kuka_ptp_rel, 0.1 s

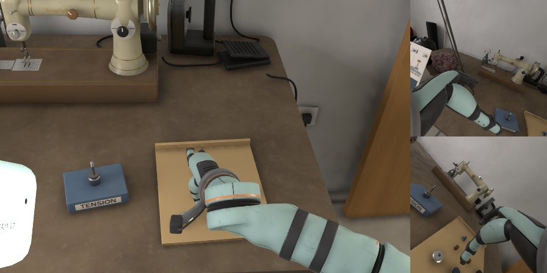R joints 35 82 -19 134 48 -68 84, 546 -276 891, 43 4 -90, 90 9 44, 44, tips 12 -1 102, 13 74 99, 5 37 62. L joints 104 67 -45 140 104 -121 -165, 478 81 1090, 48 -67 -57, -77 -64 10, 81, tips 13 10 103, 18 -89 104, 3 -89 105. Torso joints 131. Base. Camera -40 -180 1511, 75 -14 -65, -15 -99 4

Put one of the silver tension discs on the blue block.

R: PTP_REL {A1 4.17, A2 -1.72, A3 -3.68, A4 -2.88, A5 6.30, A6 -3.82, A7 -1.78}
R: GRIP(34.5)
R: SET_index({index_x 0.1, index_y -4.3, index_z -0.8})
L: PTP_REL {A1 0.06, A2 0.01, A3 -0.02, A4 0.03, A5 0.05, A6 -0.03, A7 0.06}
